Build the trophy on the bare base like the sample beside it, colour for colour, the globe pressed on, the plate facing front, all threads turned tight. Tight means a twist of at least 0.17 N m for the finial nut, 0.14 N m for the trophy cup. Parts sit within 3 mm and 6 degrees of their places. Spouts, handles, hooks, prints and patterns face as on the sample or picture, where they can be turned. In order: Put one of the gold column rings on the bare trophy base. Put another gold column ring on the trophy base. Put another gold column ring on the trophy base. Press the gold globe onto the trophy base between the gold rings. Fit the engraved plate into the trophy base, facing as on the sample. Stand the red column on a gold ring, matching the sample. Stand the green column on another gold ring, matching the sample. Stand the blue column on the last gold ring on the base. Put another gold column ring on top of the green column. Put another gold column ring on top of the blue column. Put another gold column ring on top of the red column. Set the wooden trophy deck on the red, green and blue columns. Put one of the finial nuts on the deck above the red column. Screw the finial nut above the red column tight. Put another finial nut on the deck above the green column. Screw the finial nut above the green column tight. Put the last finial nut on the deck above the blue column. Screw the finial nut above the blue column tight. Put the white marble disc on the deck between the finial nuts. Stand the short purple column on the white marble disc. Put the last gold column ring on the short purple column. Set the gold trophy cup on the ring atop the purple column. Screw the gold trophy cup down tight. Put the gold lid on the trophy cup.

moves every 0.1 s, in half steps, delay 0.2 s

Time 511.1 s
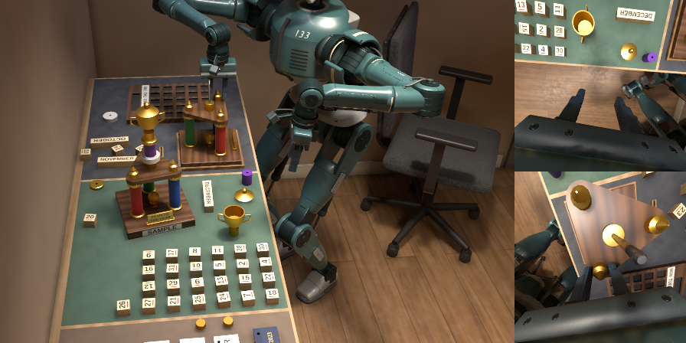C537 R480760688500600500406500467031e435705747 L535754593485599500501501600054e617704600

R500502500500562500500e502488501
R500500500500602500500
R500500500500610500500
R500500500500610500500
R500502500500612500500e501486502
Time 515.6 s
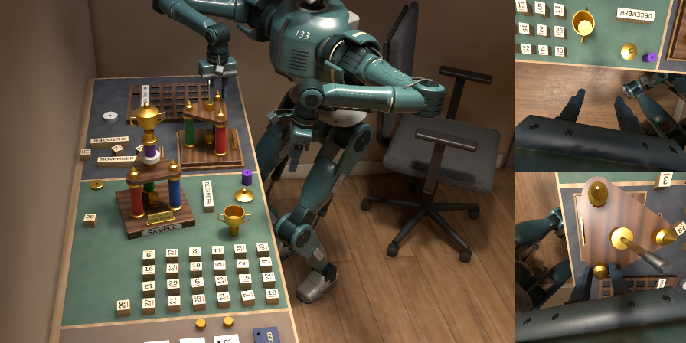C537 R480760688500600499413500451028e435705748 L535753593485599499501501600054e617704600

R500500500500602500500
R500500500500612500500
R500500500500612500496e502486501
R500500500500610500500
R500500500500610500500
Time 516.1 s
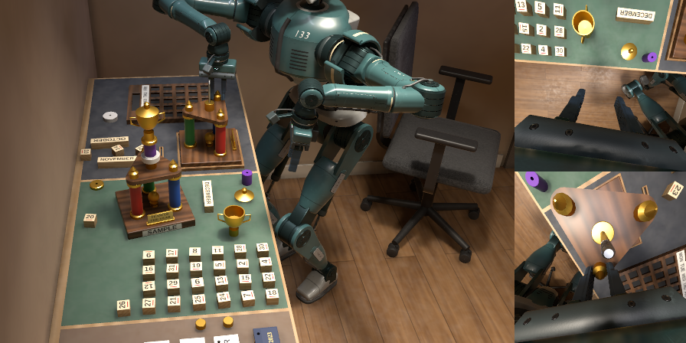C537 R480760688500600499404500528024e435703748 L535754593485599500501501600054e617704600

R500500500500610500500e502486501
R500500500500610500500
R500500500500596500510
R500500500500520500508
R500500500500440500500
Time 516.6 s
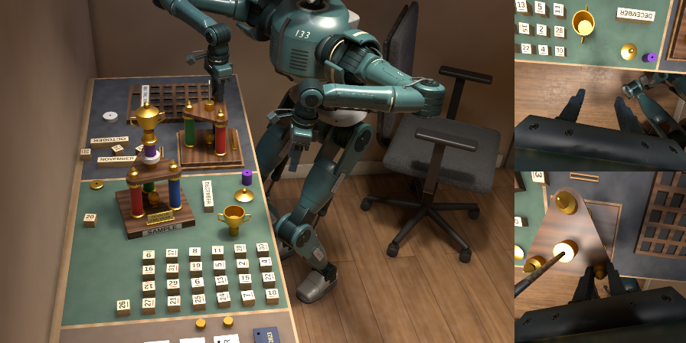C537 R480760688500600500472500596030e436700748 L535754593485599500501501600054e617704600

R500500500500398500500e497508503
R500500500500390500500
R500500500500390500500
R500500500500390500500
R498500499500390500500
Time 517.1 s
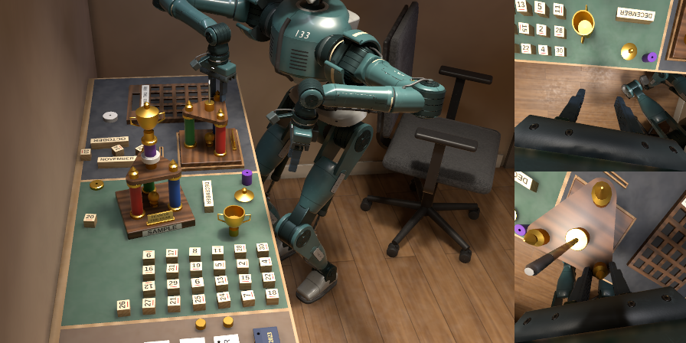C537 R480760688500600500407500536032e435702748 L535754593485599500501501600054e617704600

R500500500500390500500e501506498
R500500500500390500500
R500500500500402500489
R500500500500480500500
R500500500500562500500
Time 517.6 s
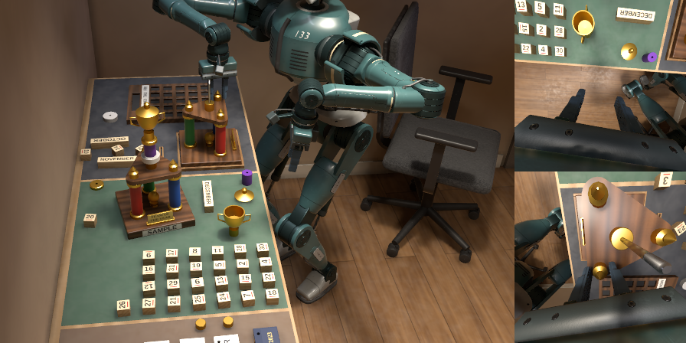C537 R480760688500600499413500451026e435705748 L535754593485599500501501600054e617704600

R500500500500602500500e502486501
R500500500500610500500
R500500500500610500495
R500500500500610500500
R500500500500610500500e501486502
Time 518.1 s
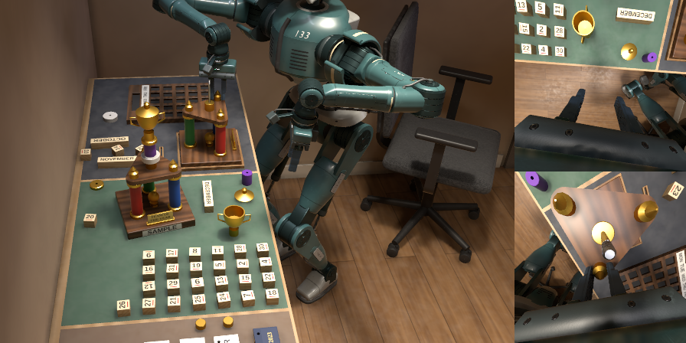C537 R480760688500600499404500528024e435703748 L535754593485599499501501600054e617704600

R500500500500610500500
R500500500500610500500
R500500500500602500500
R500500500500564500500e501488502
R500500500500526500500
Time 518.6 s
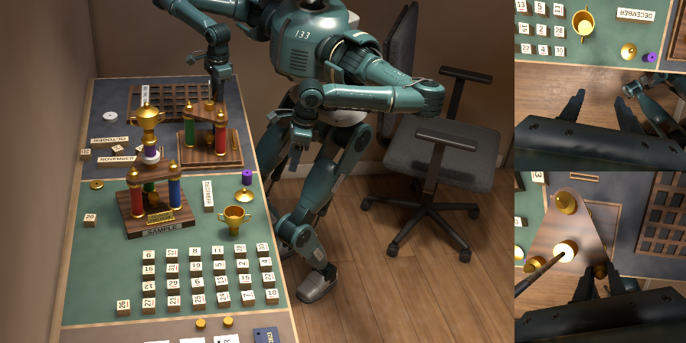C537 R480760688500600500477500597024e435700748 L535754593485599500501501600054e617704600

hold
hold
R500500500500454500510
R500500500500410500507
R500500500500392500500
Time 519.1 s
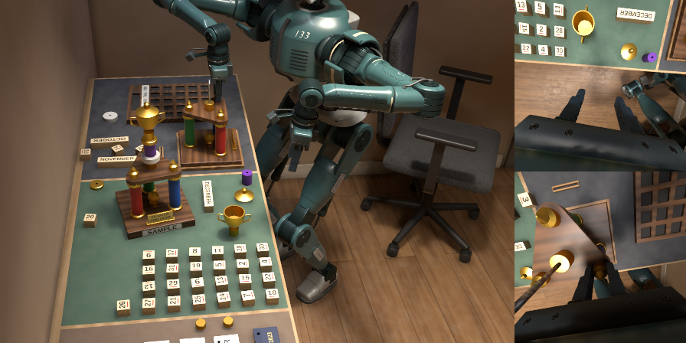C537 R480760688500600500470500595028e436700748 L535754593485599500501501600054e617704600

R500500500500390500500
R500500500500388500500e498508501
R500500500500388500500
R500500500500390500500
R500500500500390500500
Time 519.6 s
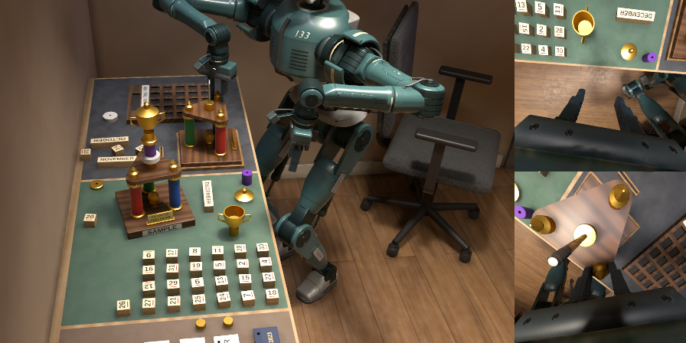C537 R480760688500600500403500526031e435703748 L535753593485599499501501600054e617704600

R500500500500390500500
R500500500500404500489e500504500
R500500500500480500500
R500500500500562500500
R500500500500602500500
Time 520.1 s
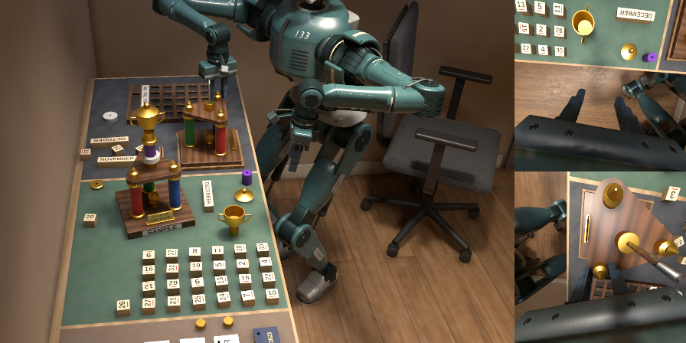C537 R480760688500600499412500453024e435705748 L535754593485599500501501600054e617704600

R500500500500610500500
R500500500500612500496e502484501
R500500500500610500500
R500500500498610499500
R500500500498610499500
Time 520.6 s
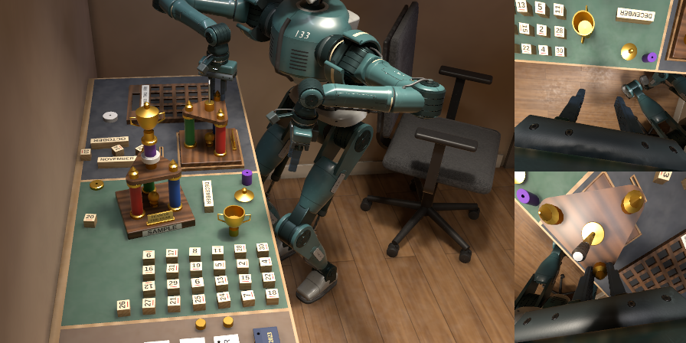C537 R480760688500600500411500546024e435702747 L535753593485599499501501600054e617704600

R500500500500610500500e504484499
R500500500500596500510
R500500500500522500508
R500500500500440500500
R500500500500398500500
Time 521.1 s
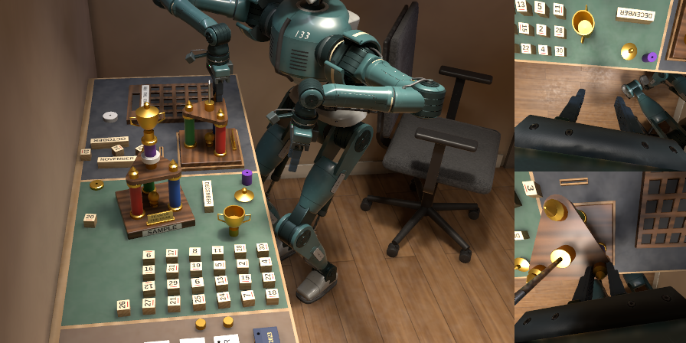C537 R480760688500600499460501592032e436700748 L535754593485599500501501600054e617704600

R500500500500390500500
R500500500500390500500e498508501
R500500500500390500500
R500500500500390500500
R500500500500390500500
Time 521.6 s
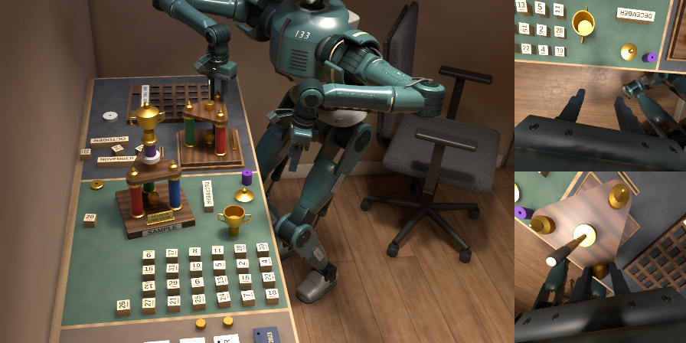C537 R480760688501600499401501516032e435703748 L535754593485599499501501600054e617704600

R500500500500388500500
R500500500500404500489
R500500500500482500500e502492499
R500500500500560500500
R500500500500602500500
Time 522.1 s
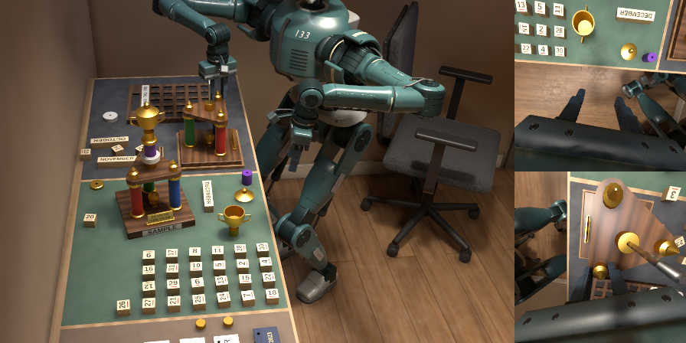C537 R480760688501600499412500453025e435705748 L535754593485599500501501600054e617704600

R500500500500610500500
R500500500500610500495
R500500500500610500500
R500500500500610500500e501484502
R500500500500610500500
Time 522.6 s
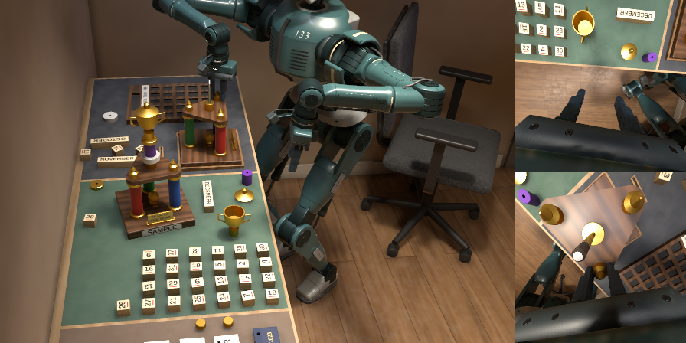C537 R480760688500600499412501547024e435703748 L535754593485599500501501600054e617704600

R500500500500610500500
R500500500500596500510
R500500500500520500507
R500500500500440500500e500502500
R500500500500398500500
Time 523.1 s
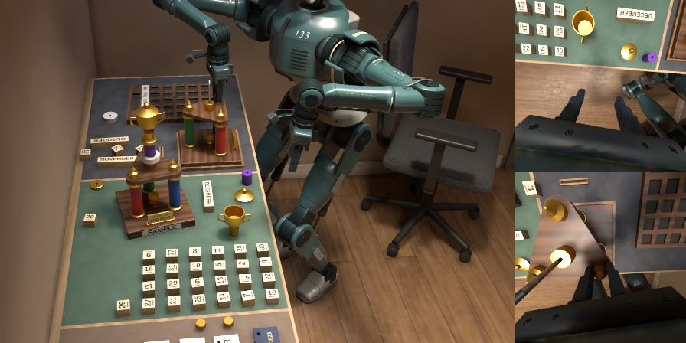C537 R480760687500600499467501594032e435700748 L535754593485599500501501600054e617704600

R500500500500390500500
R500500500500390500500
R500500500500390500500
R500500500500390500500e498508501
R500500500500390500500
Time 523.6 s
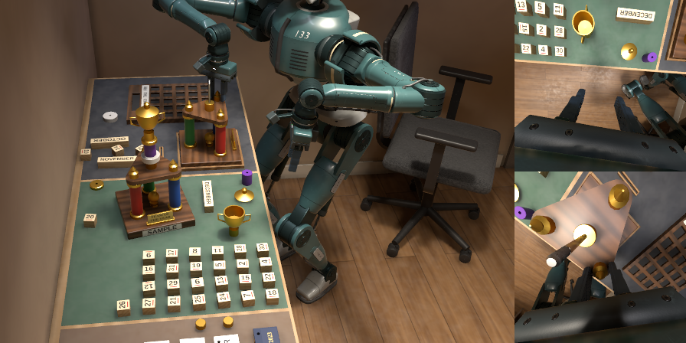C537 R480760688500600499403501526031e435704748 L535754593485599500501501600054e617704600

R500500500500390500500
R500500500500406500489
R500500500500478500500
R500500500500560500500e502488501
R500500500500602500500
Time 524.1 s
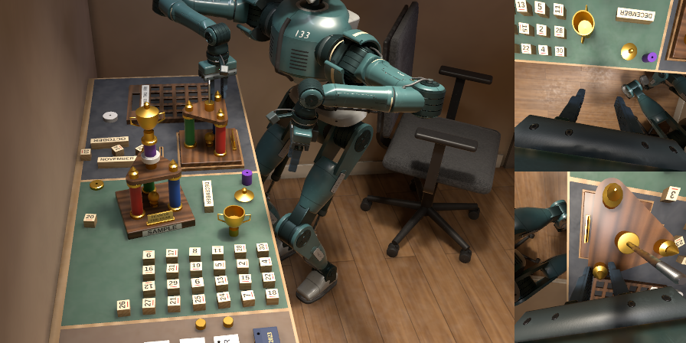C537 R480760688501600499412500453024e435706748 L535754593485599500501501600054e617704600

R500500500500610500500
R500500500500610500496
R500500500500612500500
R500500500500612500500e504482499
R500500500500610500500
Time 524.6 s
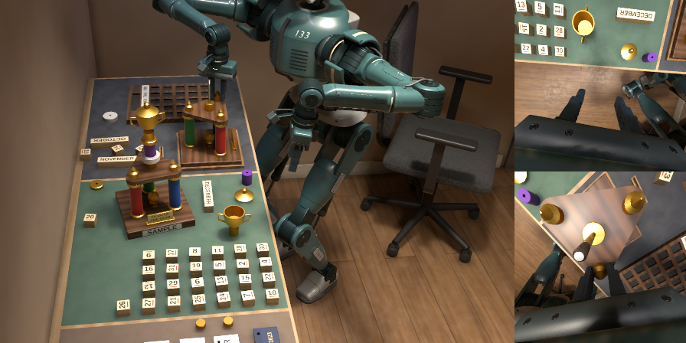C537 R480760687500600499417501555024e435703748 L535754593485599500501501600054e617704600

R500500500500610500500
R500500500500602500500
R500500500500566500500
hold
hold
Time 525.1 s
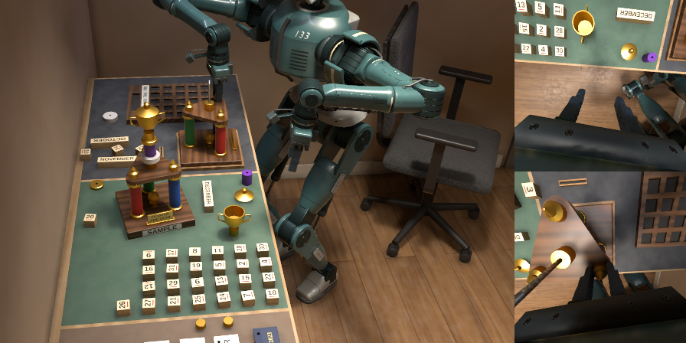C537 R480760688500600500480500598024e436700748 L535754593485599499501501600054e617704600

hold
R500500500500456500510
R500500500500410500507
R500500500500390500500e498508501
R500500500500390500500
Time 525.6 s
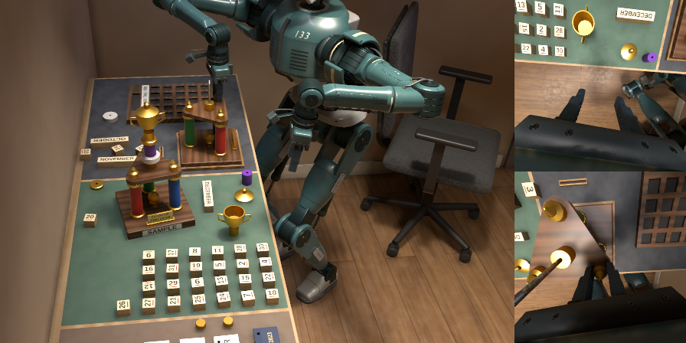C537 R480760688500600499443501582031e435701748 L535754593485599500501501600054e617704600

R500500500500390500500
R500500500500390500500
R500500500500390500500
R500500500500392500500e501504498
R500500500500390500500
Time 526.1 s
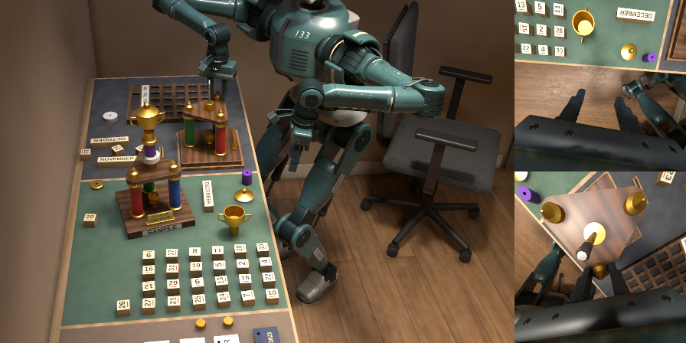C537 R480760688501600499400501506031e435704748 L535754593485599500501501600054e617704600

R500500500500406500489
R500500500500480500500
R500500500500562500500
R500500500500602500500
R500500500500610500500e501484502
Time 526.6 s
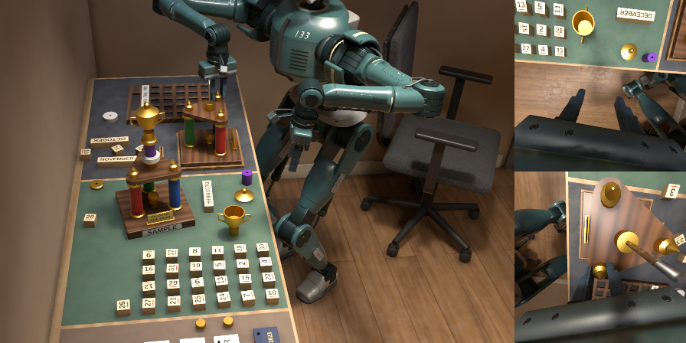C537 R480760688501600499405500469024e435705748 L535754593485599500501501600054e617704600

R500500500500610500500
R500500500500610500500
R500500500500610500500
R500500500500610500500
R500500500500610500500e504482499
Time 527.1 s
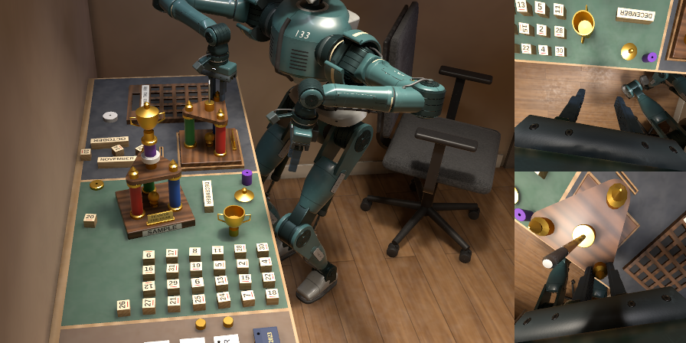C537 R480760688500600499423501564024e435702748 L535754593485599500501501600054e617704600

R500500500500596500510
R500500500500520500507
R500500500500444500500
R500500500500428500500
R500500500500448500500
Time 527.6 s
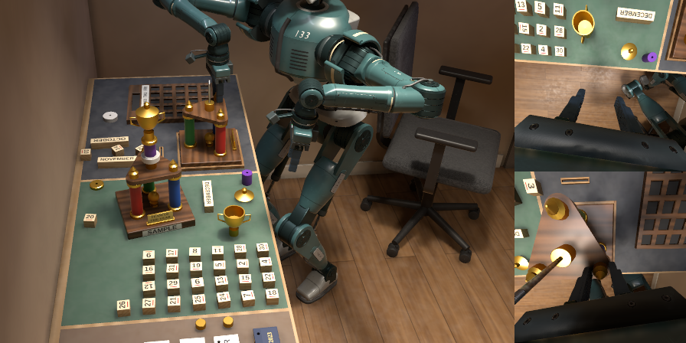C537 R480760688500600499447501585032e435701748 L535754593485599500501501600054e617704600

R500500500500462500500
R500500500500464500500
R498500499500464500500
R498500499500458500500
R500500500500434500500
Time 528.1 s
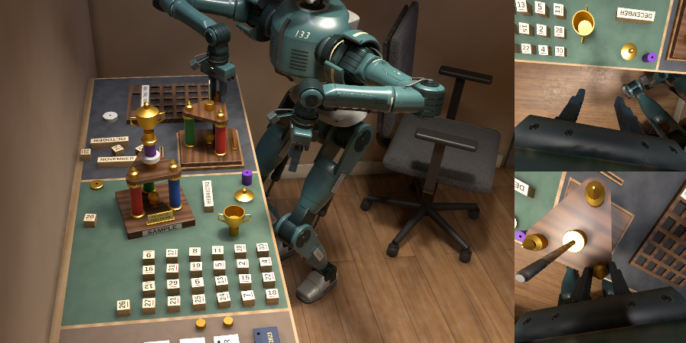C537 R480760688500600499422501562032e435702748 L535754593485599500501501600054e617704600

R500500500500408500500e501504498
R500500500500394500500
R500500500500390500500
R500500500500390500500
R500500500500406500489
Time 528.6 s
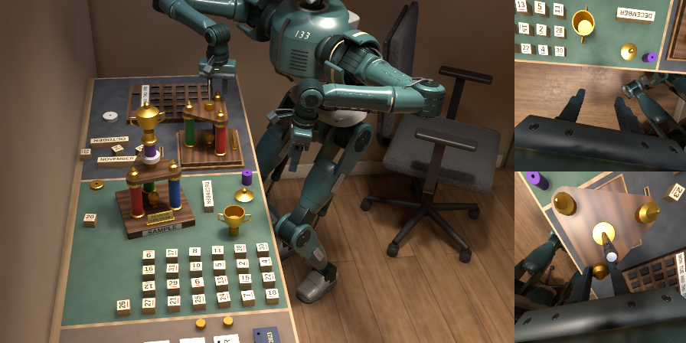C537 R480760687501600500401500486032e435705748 L535754593485599500501501600054e617704600

R502500501500480500500e500496500
R500500500500560500500
R500500500500602500500
R500500500500610500500
R500500500500482500495
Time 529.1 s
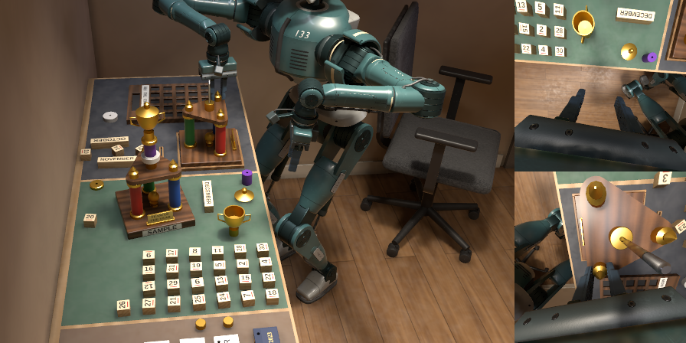C537 R480760688501600500400501498025e435705748 L535754593485599499501501600054e617704600

hold
hold
hold
hold
R500500500500510500490
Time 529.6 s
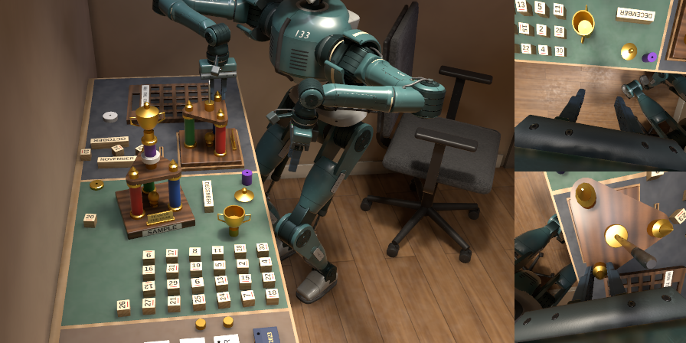C537 R480760688501600500402500480024e435705747 L535754593485599500501501600054e617704600

R500500500500520500500
R500500500500518500500
hold
hold
R500500500500502500513
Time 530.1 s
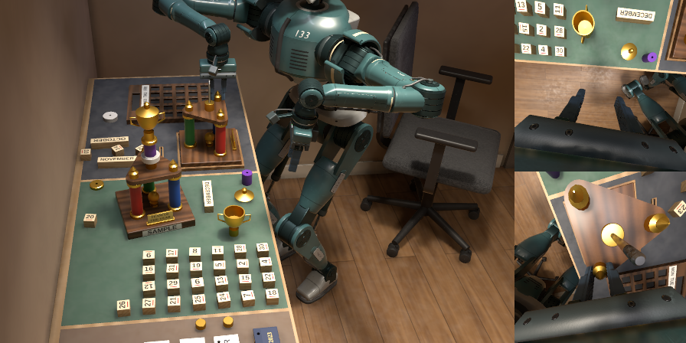C537 R480760688501600500401500488024e435705747 L535754593485599500501501600054e617704600

hold
hold
hold
R500496500
R500478500
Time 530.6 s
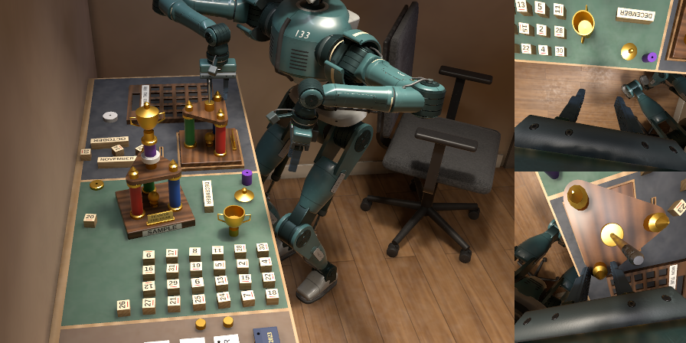C537 R480760688501600500401500489037e435705747 L535754593485599500501501600054e617704600

R498460501e505472504
R486450504498502499500
R471452513496502501530
R443470523492504500500
R420490533488504499500
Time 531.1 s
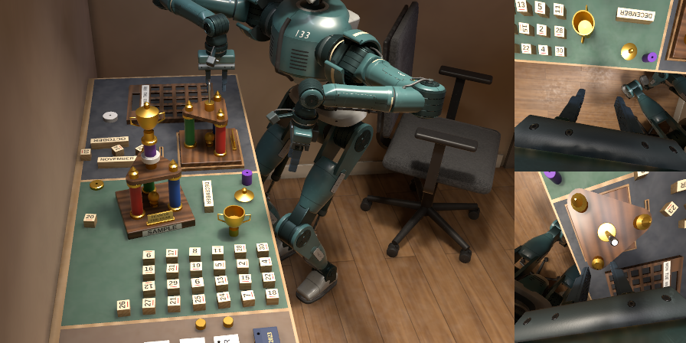C537 R477751689500600498400500490039e435700752 L535754593485599500501501600054e617704600

R406502540484506498500
R399506540484506499500
R400514538485506500500
R398522535485508500500
R399532534485508502500
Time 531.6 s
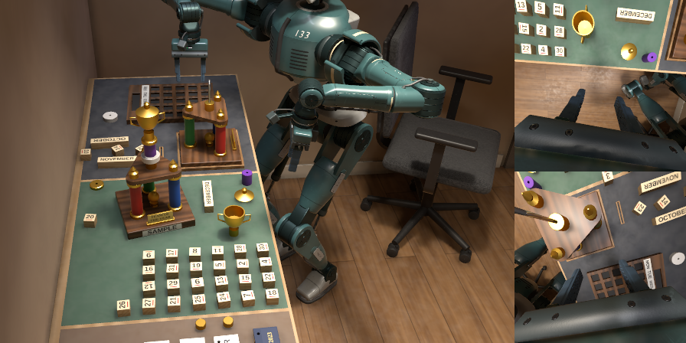C537 R450751699501599483400501496067e437708779 L535754593485599500501501600054e617704600

R402538530485508502500
R404544529485508500500
R402546528487508501500
R405548527487506502500
R407552526485506502500
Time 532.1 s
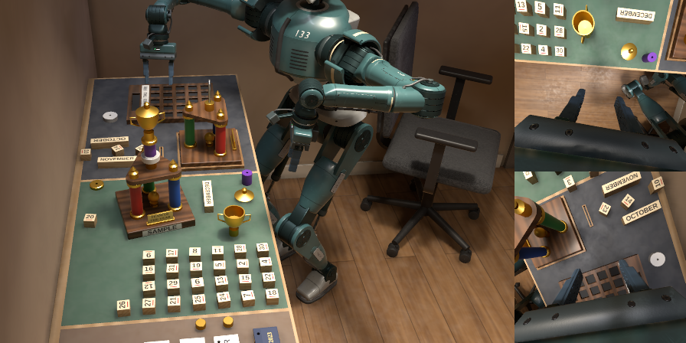C537 R423762707499595470400500503067e443715795 L535754593485599500501501600054e617704600

R410556524485508502500e506508514
R410558524485508502500
R415554521485506502500
R419556521487506501500
R427554517487506501500
